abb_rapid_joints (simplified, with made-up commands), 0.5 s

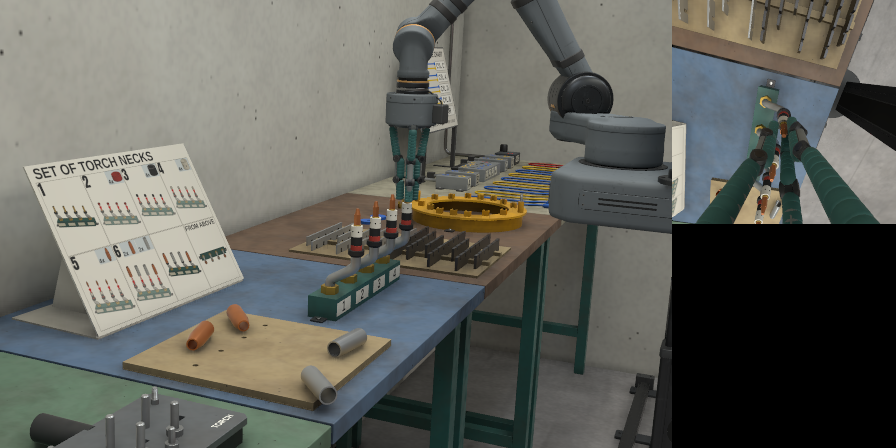R joints 48 -73 23 116 -12 48 -134, 459 20 174, 0 0 -100, -55 -83 0, 17. Torso joints 886. Base. Camera -130 1658 475, 40 -89 -21, -91 -42 3
MoveAbsJ [48.1,-72.9,23.1,115.6,-12.5,48.3,-134.3], v10, fine, tool0;
g_MoveTo 17.1;
Set_torso [885.5];
Set_base [0.0,0.0,0.0];

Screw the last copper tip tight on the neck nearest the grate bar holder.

MoveAbsJ [48.0,-72.9,23.1,115.7,-12.6,48.2,-139.6], v10, fine, tool0;
g_MoveTo 0.1;
Set_base [0.0,0.1,0.0];
